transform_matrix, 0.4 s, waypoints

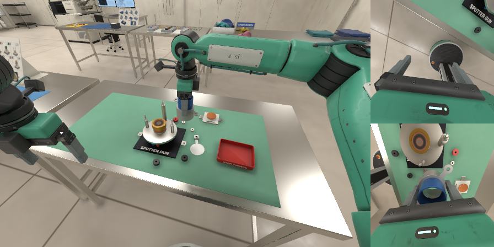R 587 -17 177, -1 1 -100, 99 -12 -1, 69. L 347 299 207, 0 0 -100, 0 -100 0, 110. Camera 139 -1 503, 74 -2 -68, -3 -100 0
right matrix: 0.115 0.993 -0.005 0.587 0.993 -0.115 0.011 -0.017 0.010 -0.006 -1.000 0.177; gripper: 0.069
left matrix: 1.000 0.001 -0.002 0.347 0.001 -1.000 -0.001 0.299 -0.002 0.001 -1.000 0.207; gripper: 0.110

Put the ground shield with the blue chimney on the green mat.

right matrix: 0.573 0.820 -0.004 0.590 0.820 -0.573 0.004 -0.108 0.001 -0.005 -1.000 0.100; gripper: 0.059
left matrix: 1.000 0.001 -0.001 0.347 0.001 -1.000 0.001 0.299 -0.001 -0.001 -1.000 0.207
